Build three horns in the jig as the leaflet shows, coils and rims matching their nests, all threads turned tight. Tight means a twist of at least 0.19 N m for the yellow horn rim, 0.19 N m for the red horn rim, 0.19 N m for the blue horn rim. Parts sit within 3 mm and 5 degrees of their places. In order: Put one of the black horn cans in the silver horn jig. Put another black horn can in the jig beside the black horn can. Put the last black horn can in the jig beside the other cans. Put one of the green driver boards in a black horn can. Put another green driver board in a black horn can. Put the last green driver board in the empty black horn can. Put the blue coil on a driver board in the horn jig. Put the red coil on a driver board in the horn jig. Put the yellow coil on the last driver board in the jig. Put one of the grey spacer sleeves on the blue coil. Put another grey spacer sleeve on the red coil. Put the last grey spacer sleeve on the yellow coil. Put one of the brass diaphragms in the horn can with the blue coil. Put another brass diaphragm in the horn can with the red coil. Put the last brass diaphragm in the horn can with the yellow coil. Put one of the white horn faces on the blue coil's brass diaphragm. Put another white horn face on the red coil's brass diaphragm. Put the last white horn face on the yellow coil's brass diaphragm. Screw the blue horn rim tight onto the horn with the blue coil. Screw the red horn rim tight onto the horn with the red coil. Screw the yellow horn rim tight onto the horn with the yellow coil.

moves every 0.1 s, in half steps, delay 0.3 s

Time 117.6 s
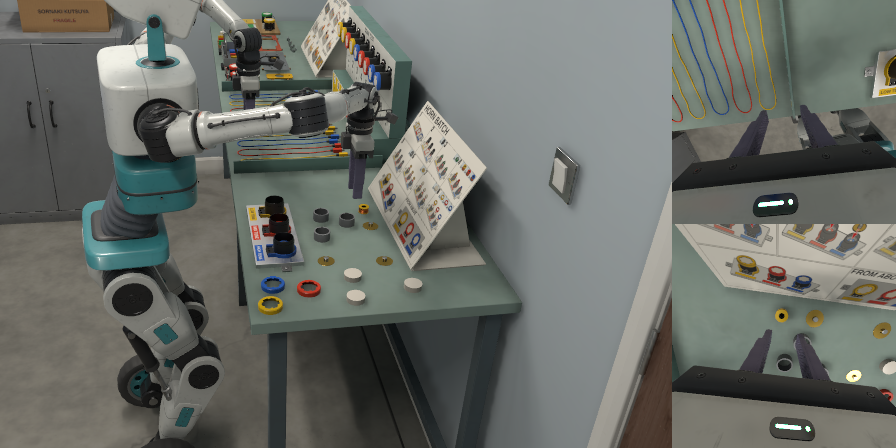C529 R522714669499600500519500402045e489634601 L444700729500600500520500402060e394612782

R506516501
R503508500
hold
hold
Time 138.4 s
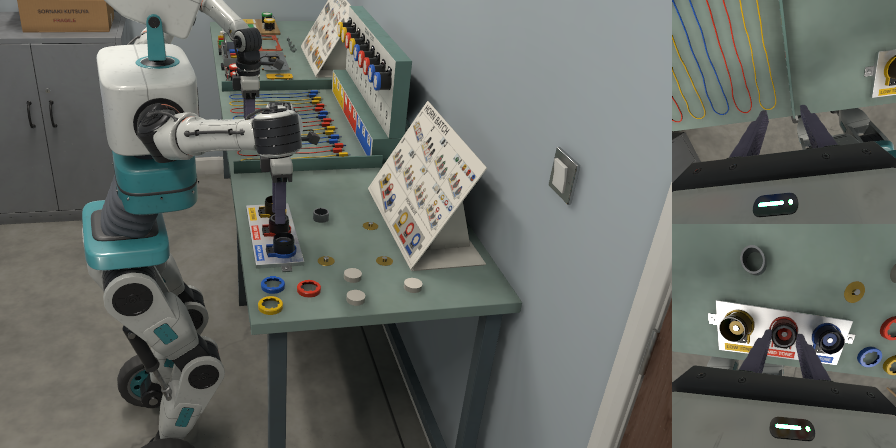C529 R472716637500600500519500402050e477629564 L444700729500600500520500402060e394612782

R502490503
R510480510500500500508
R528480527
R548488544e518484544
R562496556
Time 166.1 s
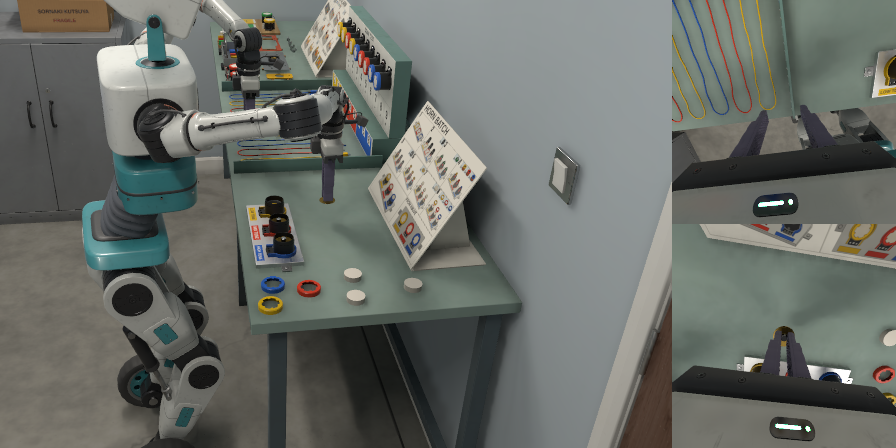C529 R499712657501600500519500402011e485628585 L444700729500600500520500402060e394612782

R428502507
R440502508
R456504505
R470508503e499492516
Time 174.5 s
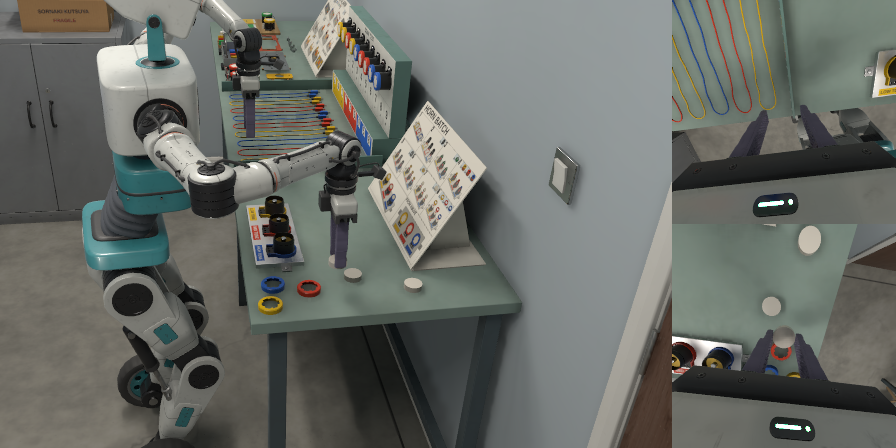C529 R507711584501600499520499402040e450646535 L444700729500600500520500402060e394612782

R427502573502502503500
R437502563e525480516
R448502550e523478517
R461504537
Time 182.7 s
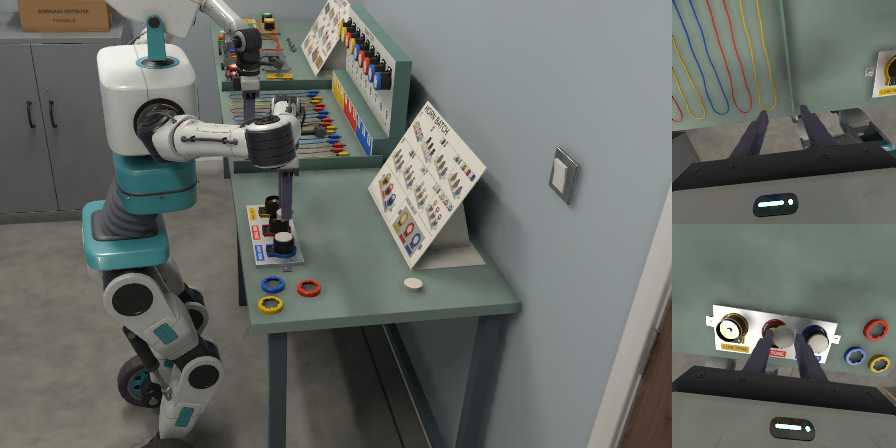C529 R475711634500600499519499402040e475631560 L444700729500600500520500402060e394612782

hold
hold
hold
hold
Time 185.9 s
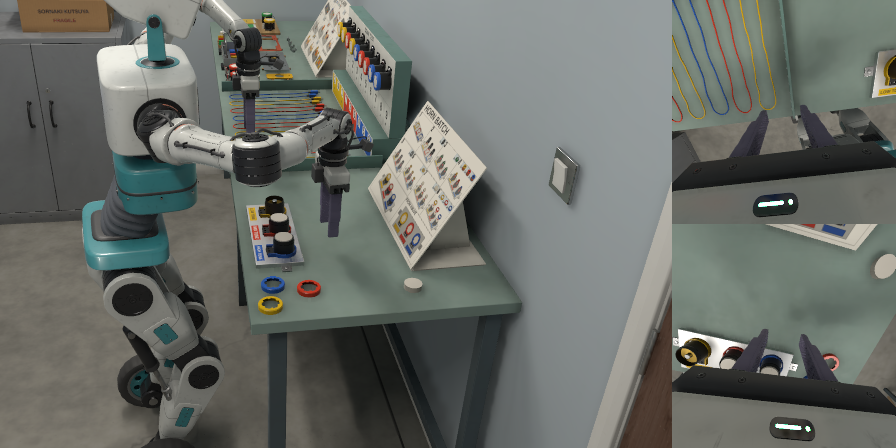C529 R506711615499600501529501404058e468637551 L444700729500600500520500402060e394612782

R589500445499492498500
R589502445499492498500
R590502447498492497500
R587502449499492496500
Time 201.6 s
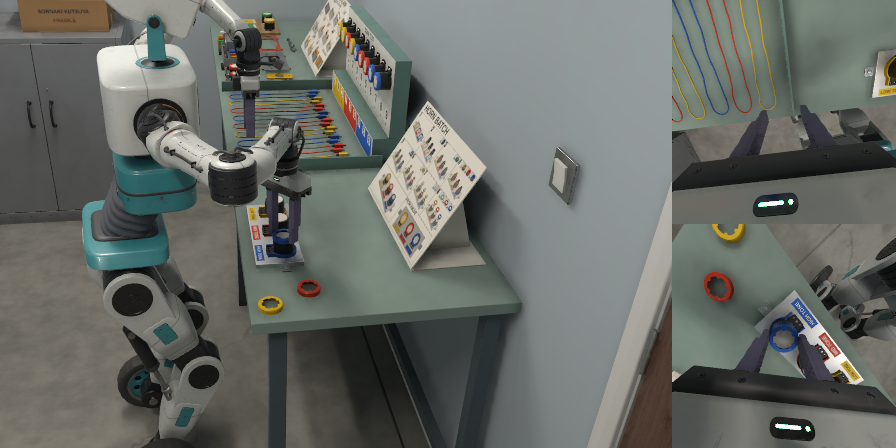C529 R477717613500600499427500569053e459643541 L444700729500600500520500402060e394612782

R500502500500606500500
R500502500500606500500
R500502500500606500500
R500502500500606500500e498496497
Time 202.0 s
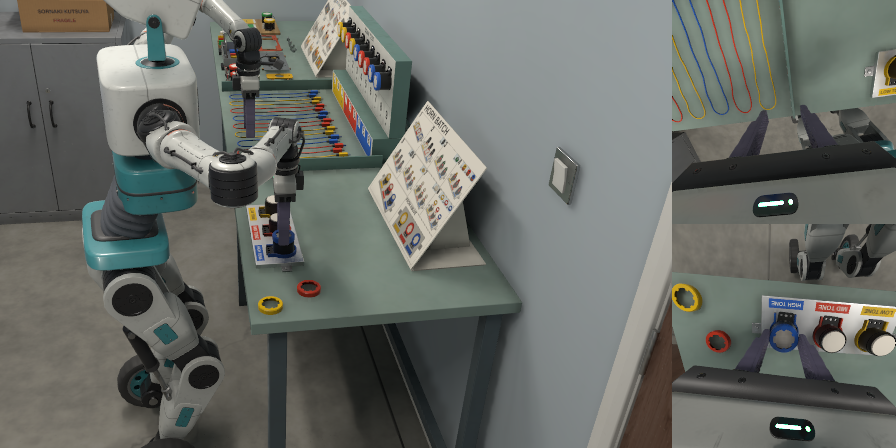C529 R476717614500600500498500600053e458643541 L444700729500600500520500402060e394612782

R500502500500606500500
R499502498500608500500
R499502498500608500500
R499502498500606500500e500494503
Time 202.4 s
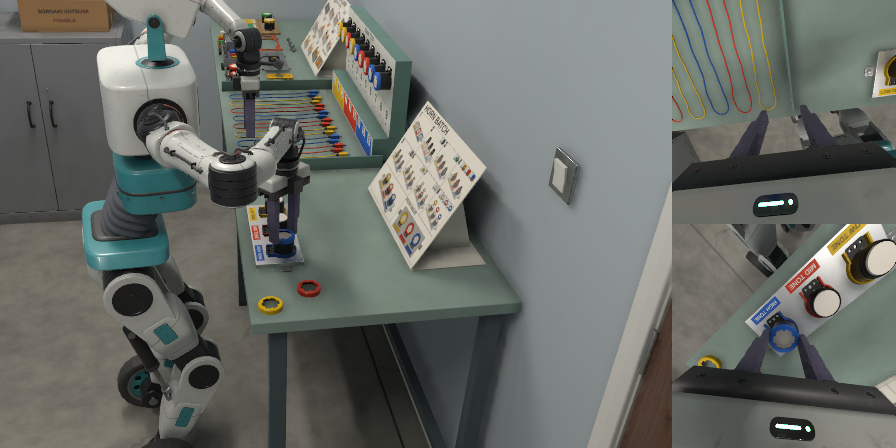C529 R477717614500600500570500572053e458643541 L444700729500600500520500402060e394612782

R499502498498606501500
R499502498498606501500
R497502500498606501500
R496502498500606500500
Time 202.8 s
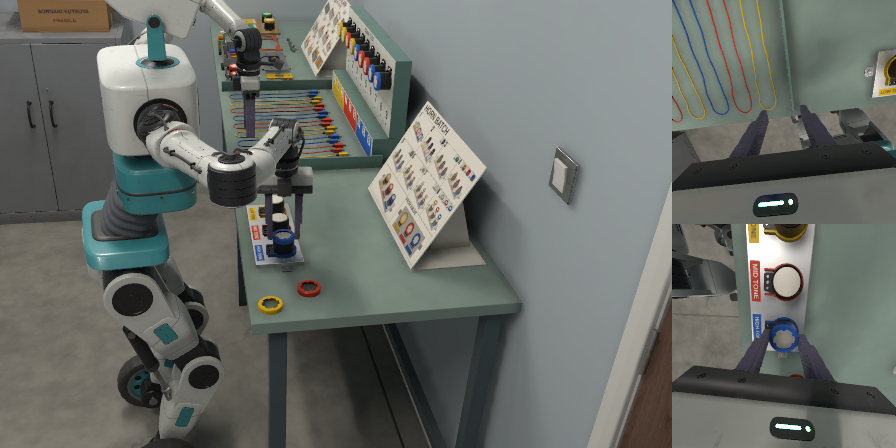C529 R477717614500600501600500499053e458643541 L444700729500600500520500402060e394612782

R496502498500606500500
R496502498500606503500e500496500
R497502500500606503500
R497502500500606503500
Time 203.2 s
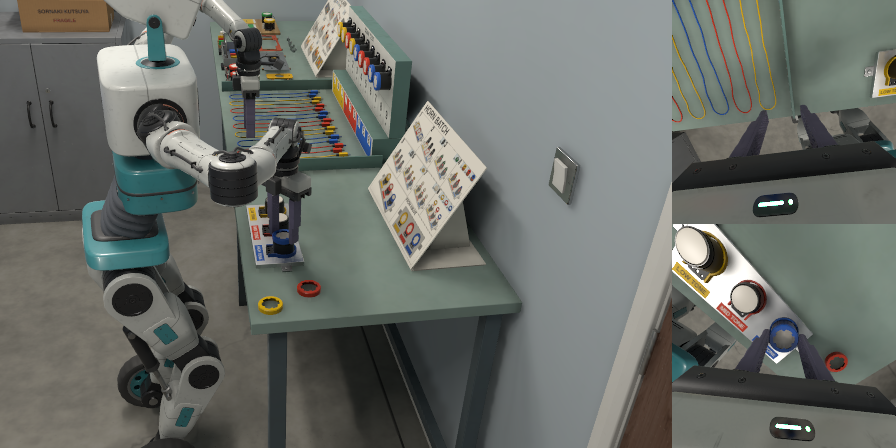C529 R477717614501600500569500428053e458643541 L444700729500600500520500402060e394612782

R496502501501606502500
R496502501501606502500
R496502501501606502500e501494504
R496502501501606502500
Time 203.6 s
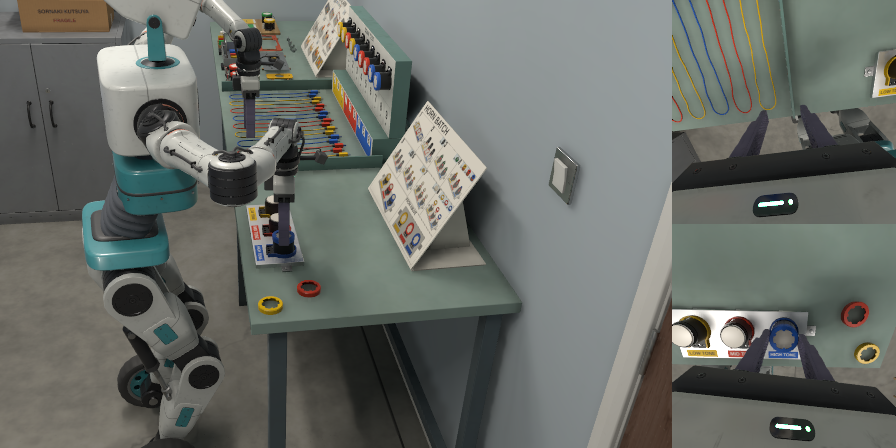C529 R477717614501600500497500400053e458643541 L444700729500600500520500402060e394612782

R496502501501606502500
R496502501501606502500
R497502502501600502510
R497502502501562502508
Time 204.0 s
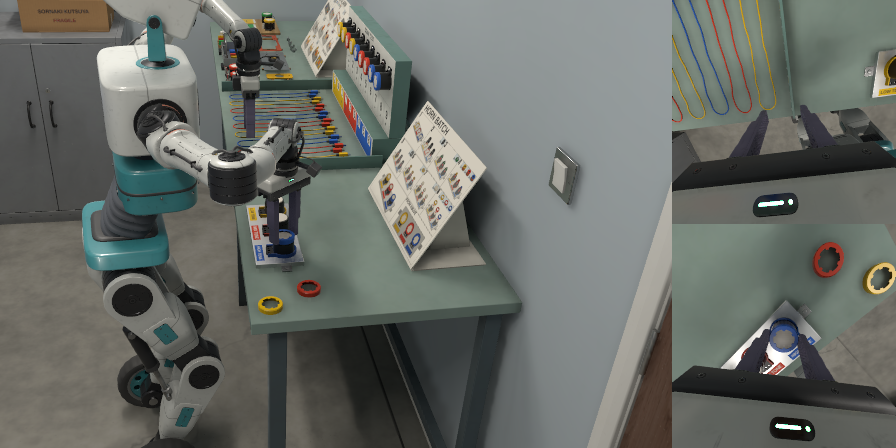C529 R477717613501600500426500432053e458642541 L444700729500600500520500402060e394612782

R497502502501522502500
hold
hold
hold
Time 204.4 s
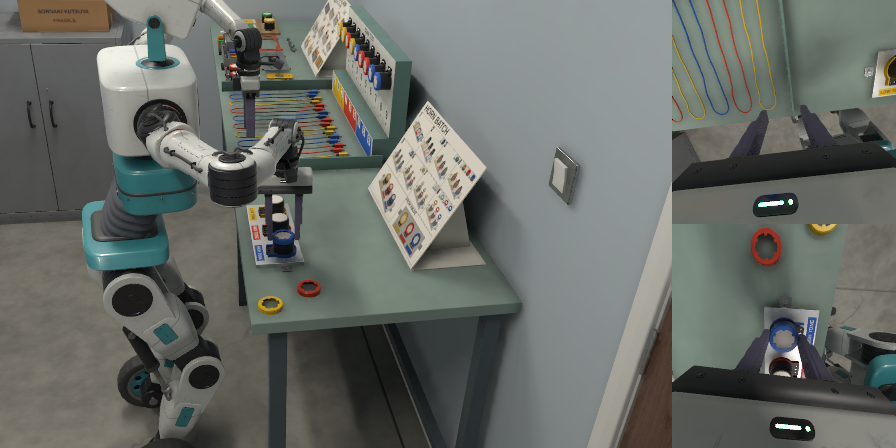C529 R477717613501600500400501492053e458643541 L444700729500600500520500402060e394612782

R502500499500492500500
R502500499500454500500e499496498
R501500502500412500500
R501498502500392500500
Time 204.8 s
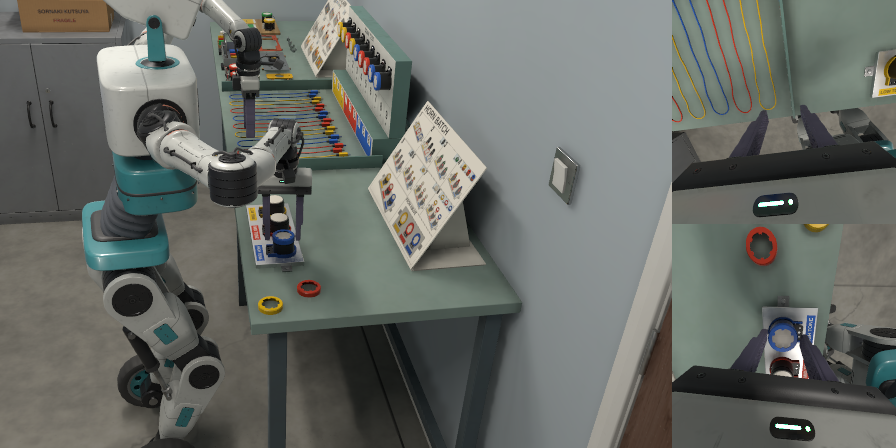C529 R476717614500600500400500494061e458643541 L444700729500600500520500402060e394612782

R500500500500390500500
R500500500500390500500e499498498
R500500500500388500500
R500500500500388500500
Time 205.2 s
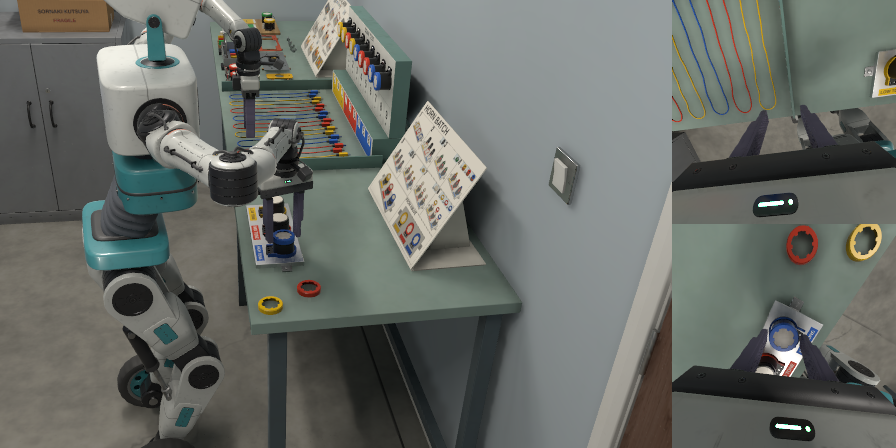C529 R477717614500600500418500443061e458643541 L444700729500600500520500402060e394612782

R499500498500390500500e500498503
R500500500500390500500
R500500500500388500500
R500500500500388500500
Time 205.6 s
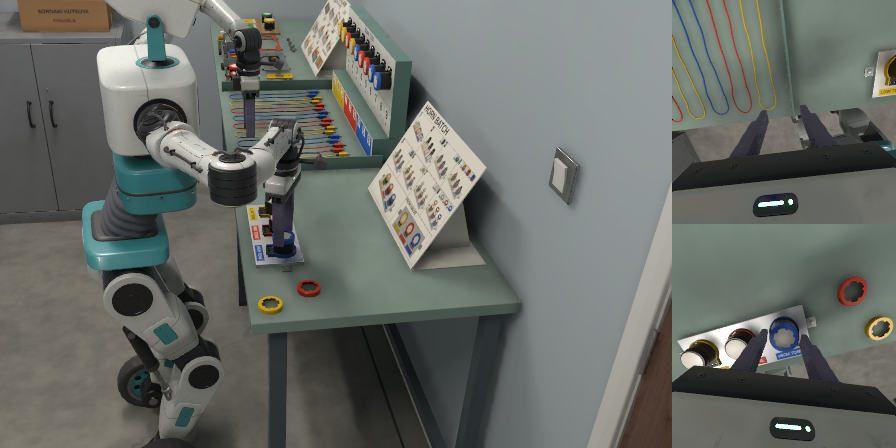C529 R476717614500600500488500401061e458643541 L444700729500600500520500402060e394612782

R500500500500390500500e501496502
R500500500500390500500
R500500500500390500500
R500500500500390500500
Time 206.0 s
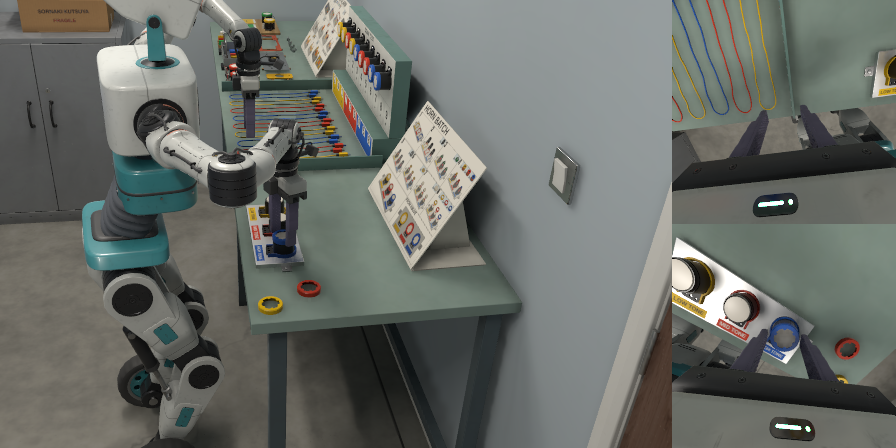C529 R476717614500600500565500424061e458643541 L444700729500600500520500402060e394612782

R500500500500390500500
R500500500500388500500e501496502
R500500500500396500500
R500500500502436499500
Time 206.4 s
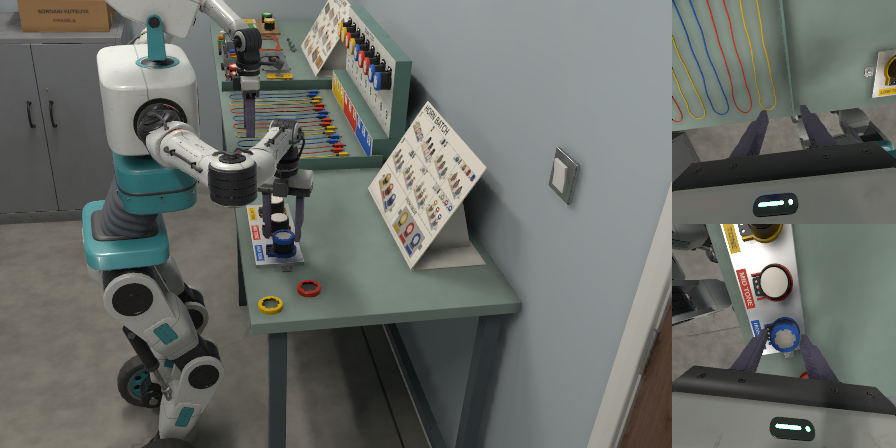C529 R476717614499600500600501497061e458643541 L444700729500600500520500402060e394612782

R500500500502478499500
hold
hold
R500500500500500500486
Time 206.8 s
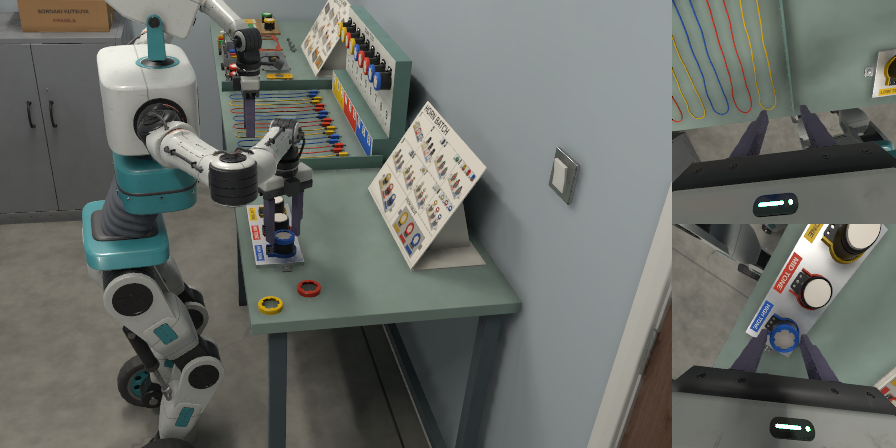C529 R476717614500600500579500561061e458643541 L444700729500600500520500402060e394612782

hold
hold
hold
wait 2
R500500500498508501492
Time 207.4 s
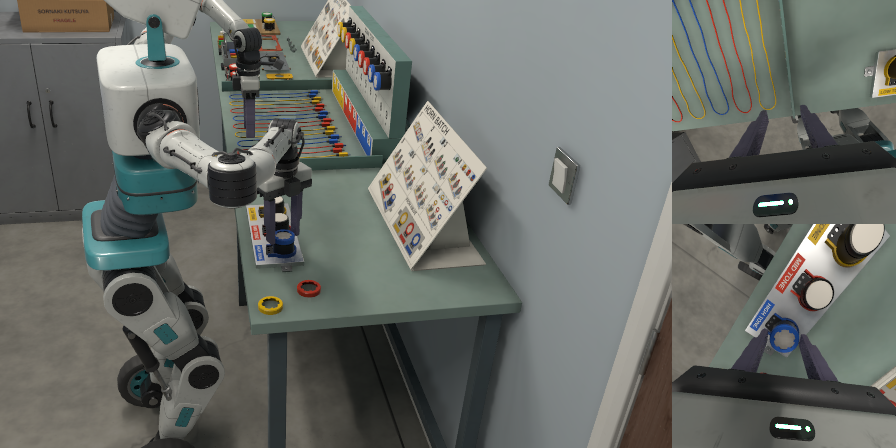C529 R477717614500600501578500563053e458643541 L444700729500600500520500402060e394612782

R500500500498546501500
R499500498500588500500
R499500498500608500500e498494501
R499500498500610500500
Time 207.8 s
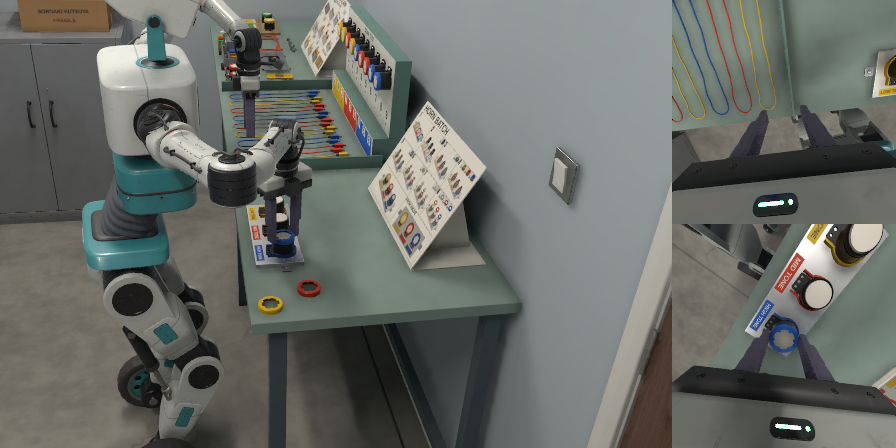C529 R477717614500600500579500561053e458643541 L444700729500600500520500402060e394612782

R499502498498610501500
R499502498498610501500
R497502500500612503500
R497502500501612502500e500496503
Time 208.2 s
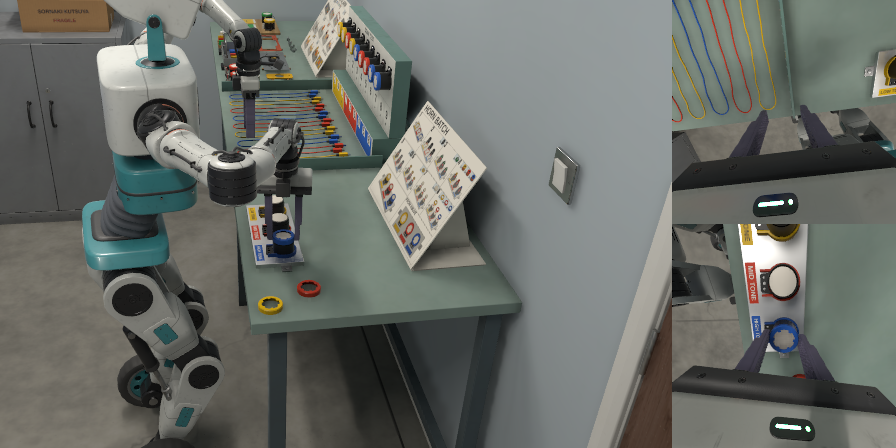C529 R477717614501600501600499492053e458643541 L444700729500600500520500402060e394612782

R497502500501610502500
R497500500498610501500
R497502500500612503500
R497502500501612502500
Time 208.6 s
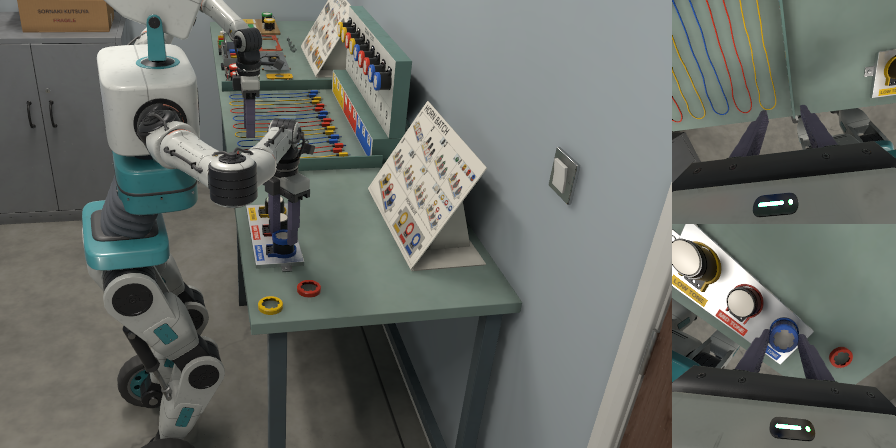C529 R477717614501600500561500421053e458643541 L444700729500600500520500402060e394612782

R497502500500610500500e500494500
R497500500500610500500
R496500501501612502500
R497502500501612502500
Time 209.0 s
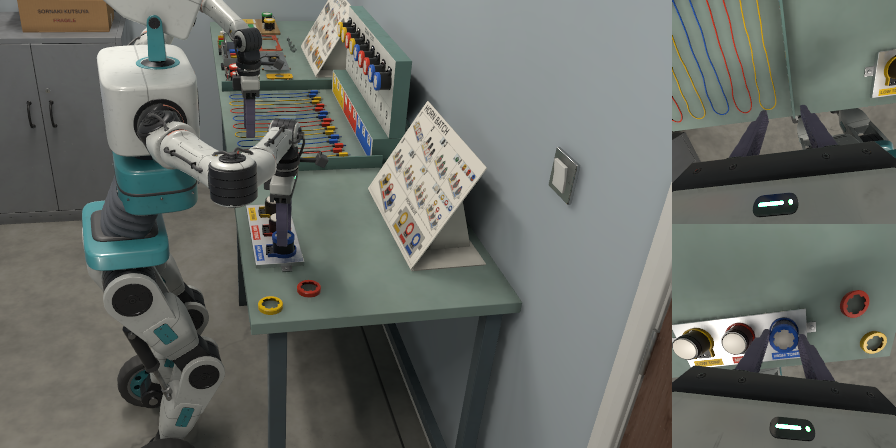C529 R477717613500600500482500402053e458643541 L444700729500600500520500402060e394612782

R498502501501610502500
R498500501501602502510e500498500
R498500501500564500508
R498500501500524500500
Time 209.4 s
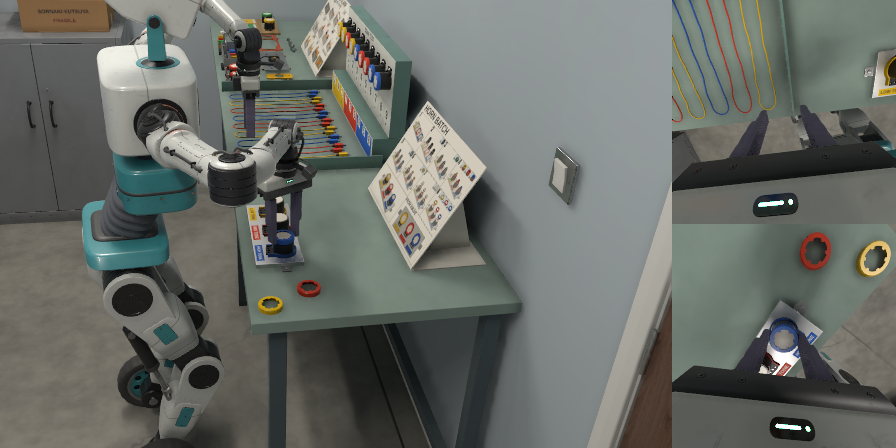C529 R477717613501600500415501447053e458643541 L444700729500600500520500402060e394612782

hold
R500500500501492502500
R500500500500454500500
R500500500500412500500
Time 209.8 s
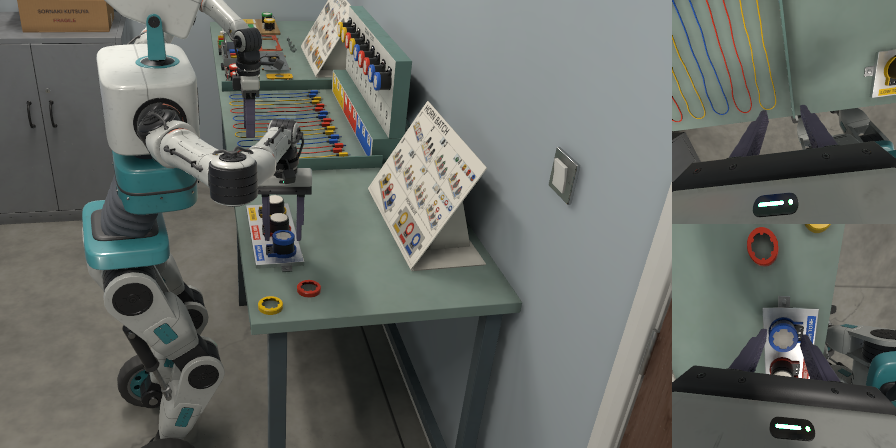C529 R476717613500600500400500494063e458642541 L444700729500600500520500402060e394612782

R500500500500392500500
R501500502500390500500e500496500
R500500500500390500500
R500498500500390500500
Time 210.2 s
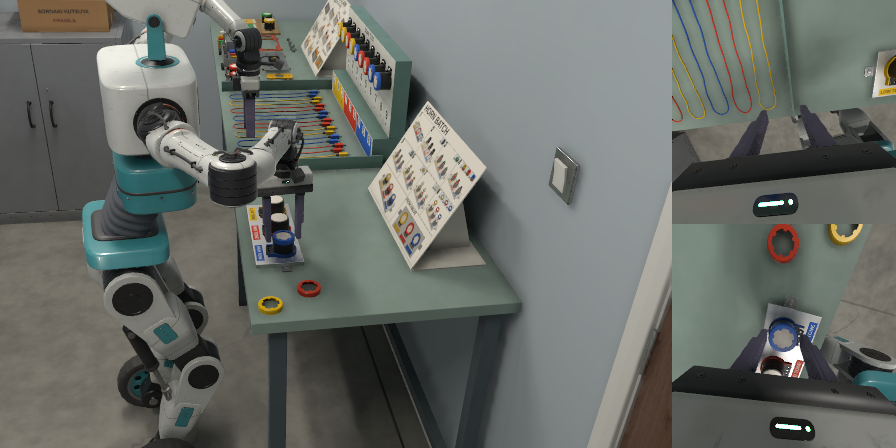C529 R476717613500600500408500461061e458643541 L444700729500600500520500402060e394612782

R500500500500388500500
R500502500500388500500e501496502
R500500500500390500500
R502500499500390500500
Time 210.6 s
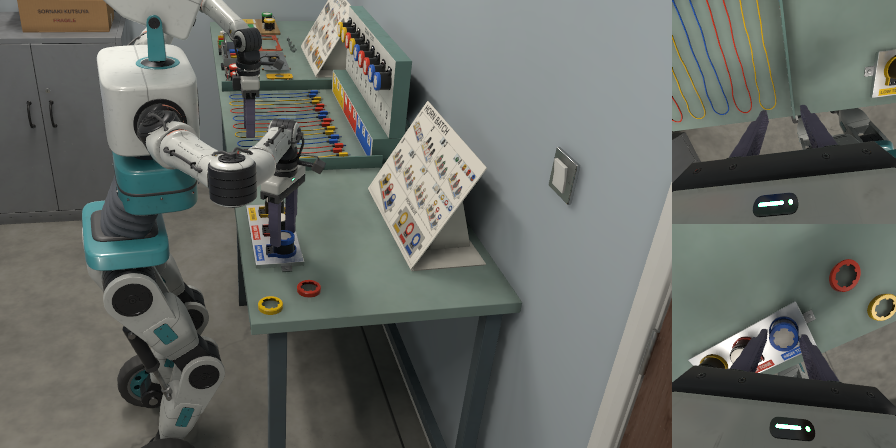C529 R476717614500600500467500406061e458643541 L444700729500600500520500402060e394612782

R502500499500390500500
R500500500500390500500e501496502
R500500500500390500500
R500500500499388498500
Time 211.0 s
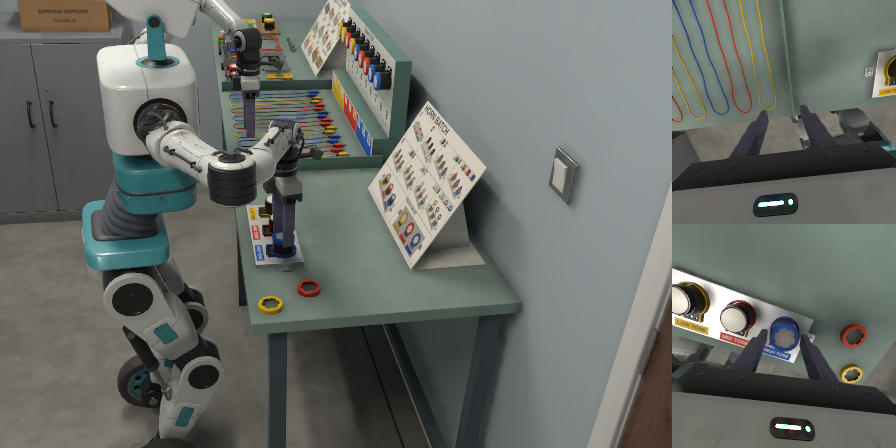C529 R476717614500600500548500412061e458643541 L444700729500600500520500402060e394612782

R500500500499388498500
R500500500500390500500
R500500500500390500500e499498498
R500500500500396500500
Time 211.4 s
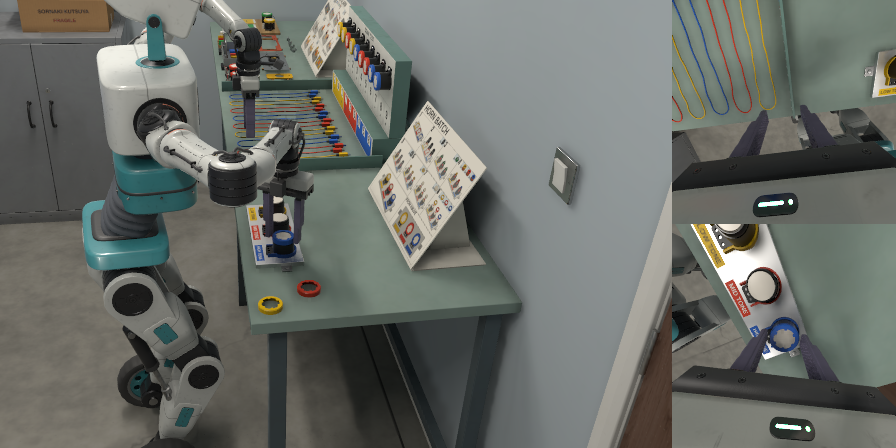C529 R477717613500600500597500476061e458643541 L444700729500600500520500402060e394612782

R500500500500436500500
R500500500500478500500
hold
R500500500500500500486
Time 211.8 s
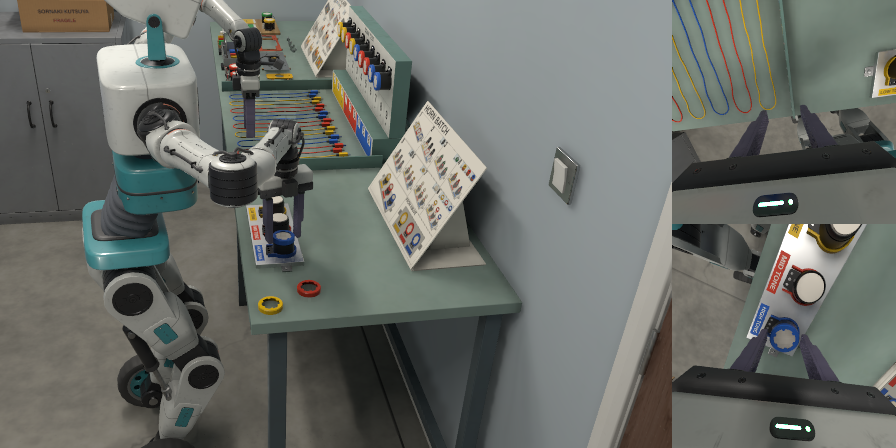C529 R476717613500600500584500554061e458643541 L444700729500600500520500402060e394612782

hold
hold
hold
hold
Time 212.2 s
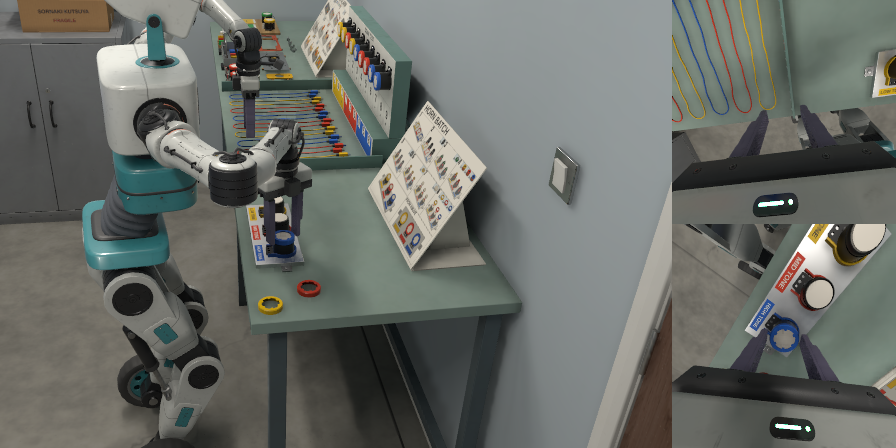C529 R477717613500600500578500563061e458643541 L444700729500600500520500402060e394612782

hold
R498500501500500500493
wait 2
R499500498501544502500
R499500498501588502500
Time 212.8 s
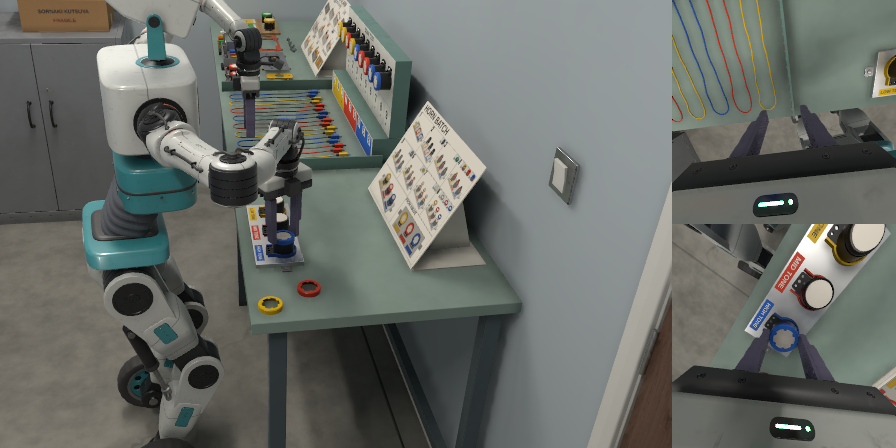C529 R477717614500600500578500562053e458643541 L444700729500600500520500402060e394612782

R498500501500604500500e500494500
R498500501498604501500
R498500501500606500500
R499500498501606502500
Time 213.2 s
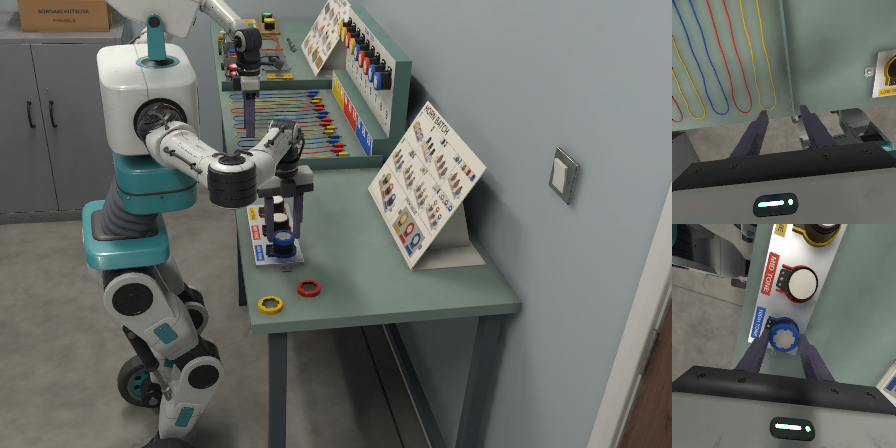C529 R477717613500600500597500525053e458644541 L444700729500600500520500402060e394612782

R499500498501606502500
R498502501501606502500e501494504
R498500501500604500500
R497500500500604500500
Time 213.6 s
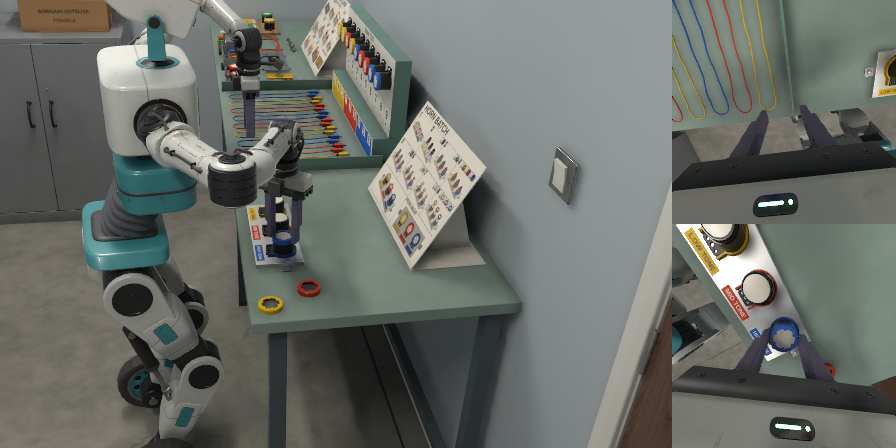C529 R477717614500600500586500449053e458643541 L444700729500600500520500402060e394612782

R497500500501606502500
R500502500501606502500
R500502500501606502500e500498500
R498500501501604502500
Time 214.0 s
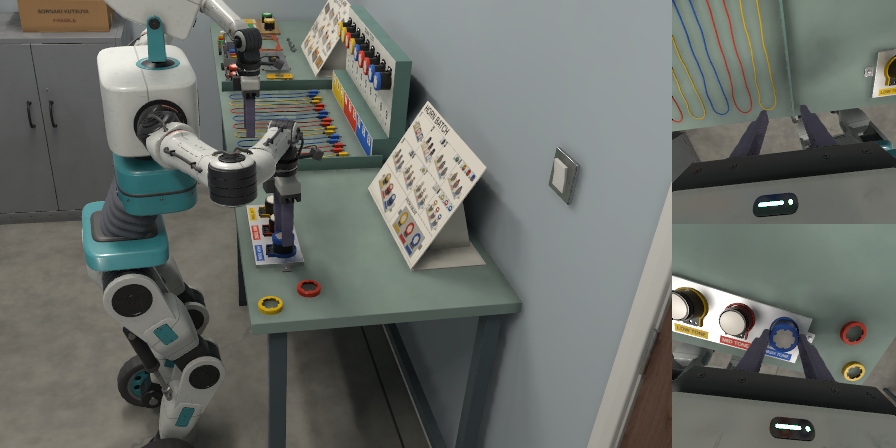C529 R477717614501600500524500403053e458643541 L444700729500600500520500402060e394612782

R498500501500596500500
R498500501500586500500
R500500500501576502500
R500500500501568502500e500494503
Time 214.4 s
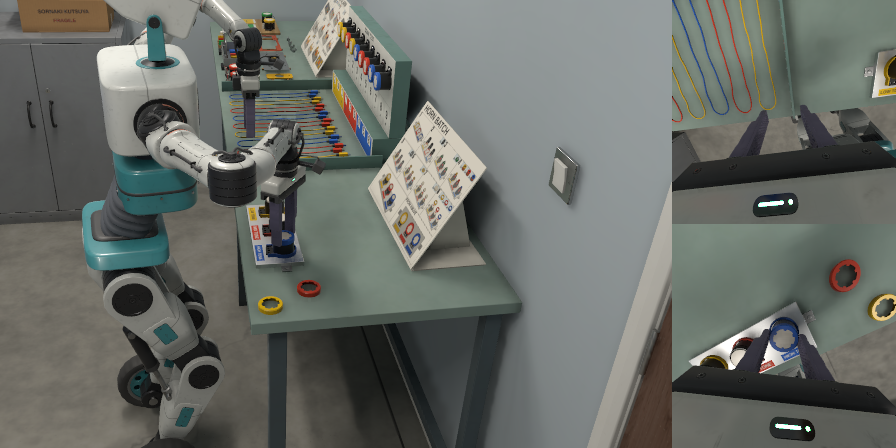C529 R477717614500600500449500414053e458643541 L444700729500600500520500402060e394612782

R498500501500562500500
R498500501500554500500
R497500500501536502500
R500500500500496500500
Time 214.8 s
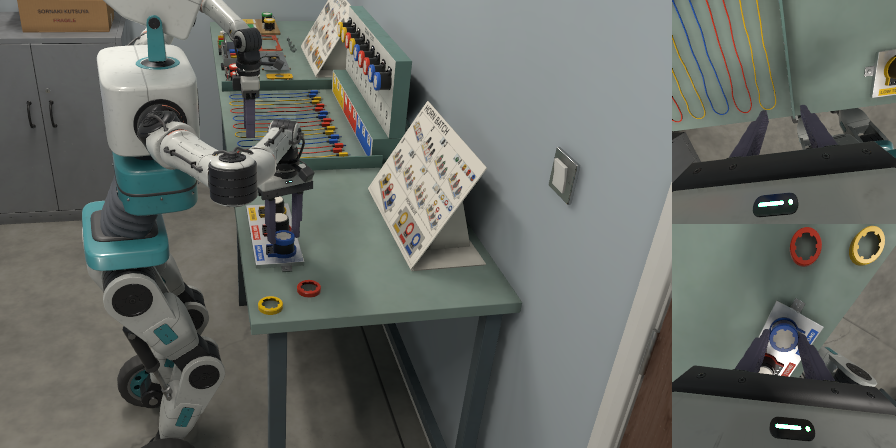C529 R477718613500600500412500453053e458643541 L444700729500600500520500402060e394612782

hold
hold
hold
hold
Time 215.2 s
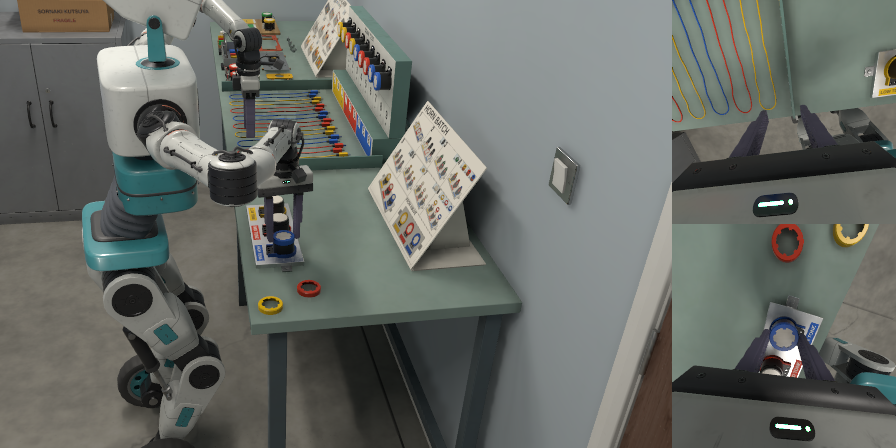C529 R477717614501600500406501465053e458643541 L444700729500600500520500402060e394612782

R500500497499492498500
R500500497499488498510
R502500499498490501509
R500500500498496501500
hold
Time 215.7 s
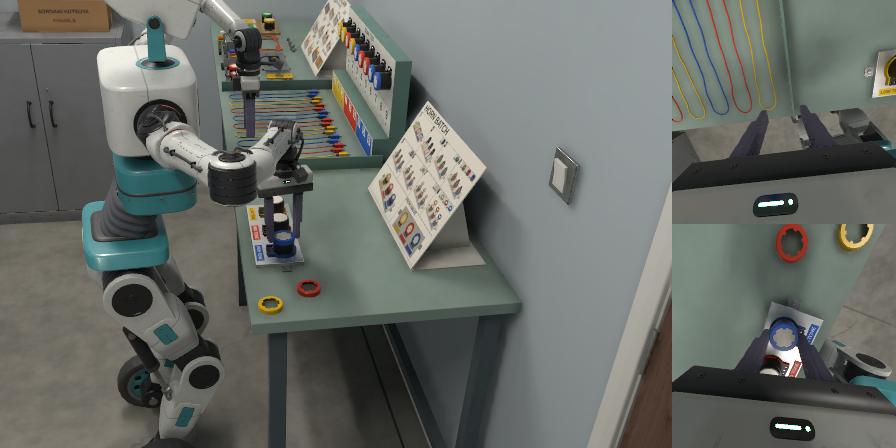C529 R477717614501600500408501461053e458643541 L444700729500600500520500402060e394612782

R500498500
R500486500
R500476497500494500500
R508472487500464500500
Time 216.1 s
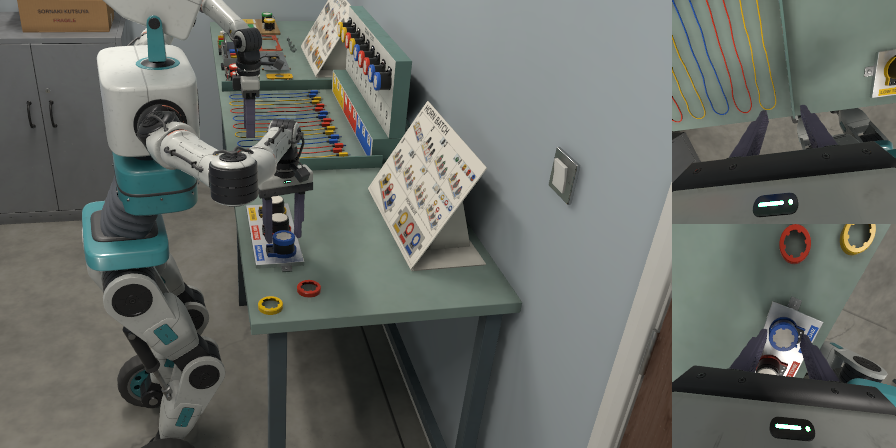C529 R477717614500600500409500459062e459642541 L444700729500600500520500402060e394612782

R513476475500430500505
R517486467500408500500
R517494462498398501500
R518498461498396501500
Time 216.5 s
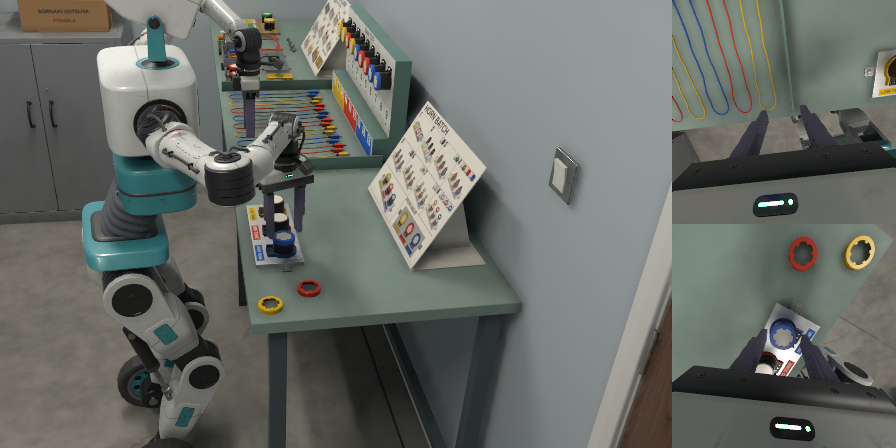C529 R478712612501600500418500442062e457642540 L444700729500600500520500402060e394612782

R519500463500394500500
R519502463500394500500
R518502461499394498500
R518500461499394498500
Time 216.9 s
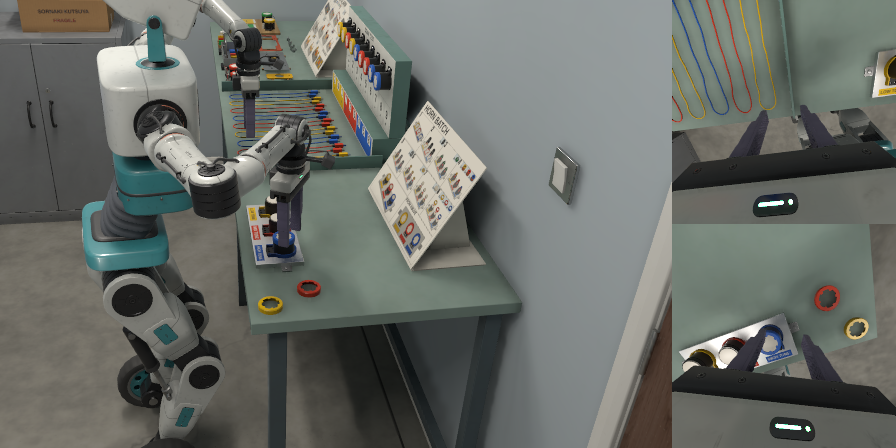C529 R481711604500600500480500402067e451646536 L444700729500600500520500402060e394612782

R518500461499394498500
R519500463499394498500
R519502463500394500500
R518502461498394501500
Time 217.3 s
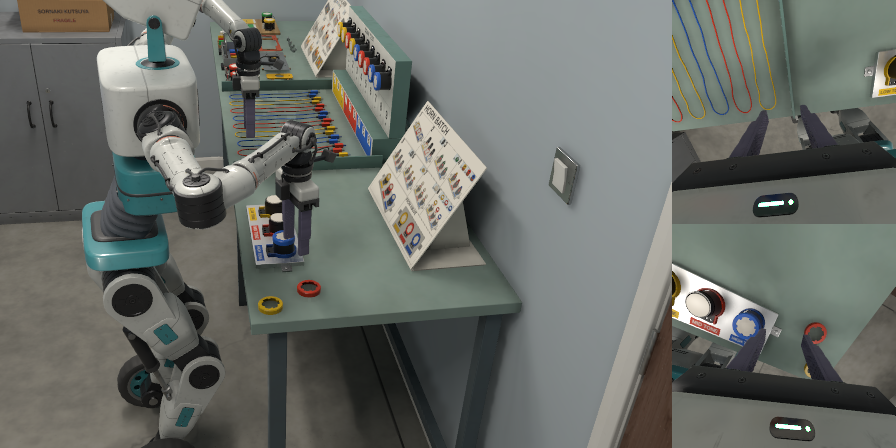C529 R485711595500600501556500417067e444650533 L444700729500600500520500402060e394612782

R517504462499394498500e485512496
R516510465499400498500e486516495 Le498504501
R517514467499408498500
R517518472499422498500
